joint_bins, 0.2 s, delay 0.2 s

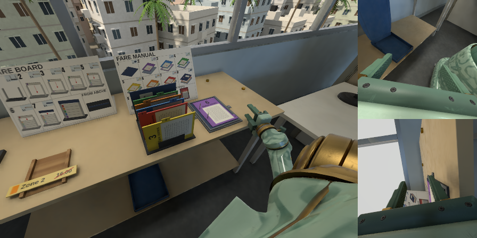R joints -8 8 55 107 -115 28 27, 365 -639 865, 86 -51 -6, -10 -5 -99, 50. L joints 4 38 -19 73 131 -71 88, 361 246 615, 21 -85 -48, -97 -25 1, 110. Torso joints 263. Base. Head -37 43. Camera 163 -50 1303, 58 -44 -69, -61 -80 0

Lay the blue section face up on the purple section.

122 142 140 120 175 157 66 117 128 128 128 127 128 128 128 255 128 128 128 128 128 128
